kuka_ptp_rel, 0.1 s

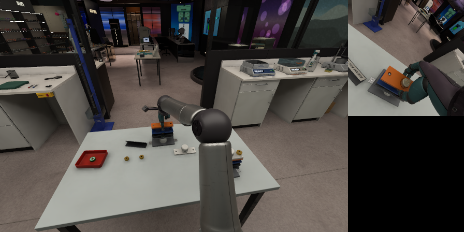R joints 10 40 21 67 -28 40 24, 733 19 151, 0 0 -100, 99 -10 0, 40, tips 15 20 124, 24 74 125, 7 75 125, -10 43 55, -22 41 51. Torso joints 586. Base. Camera 29 131 672, 81 -22 -54, -26 -97 0

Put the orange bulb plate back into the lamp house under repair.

PTP_REL {A1 -0.09, A2 0.23, A3 -0.26, A4 0.47, A5 -0.16, A6 -0.70, A7 0.28}
GRIP(25.5)
